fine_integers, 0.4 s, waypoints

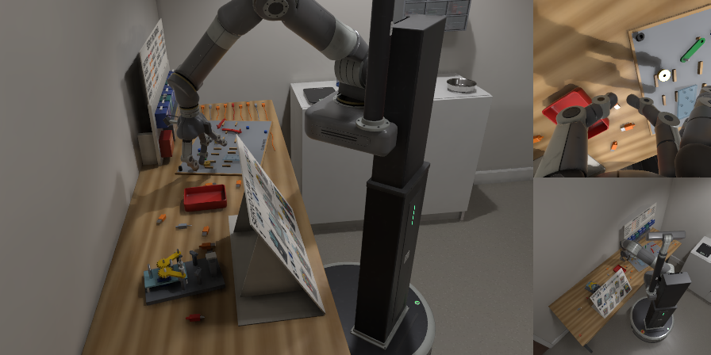R 469 310 940, 3 -7 -100, 18 -98 8, 14, tips 0 -20 176, 30 124 157, 0 18 178, -30 122 159. Base. Camera -486 1220 1611, 52 -70 -50, -81 -58 -4
46881,30996,93986,30518,2763,407,1444,0,-1993,17579,3035,12427,15744,0,1781,17831,-3034,12238,15911,0,0,0

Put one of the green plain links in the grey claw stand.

56031,18717,92613,30267,-4381,-246,1452,0,-2009,17576,3034,12381,15780,0,1725,17852,-3034,12561,15593,0,4,0
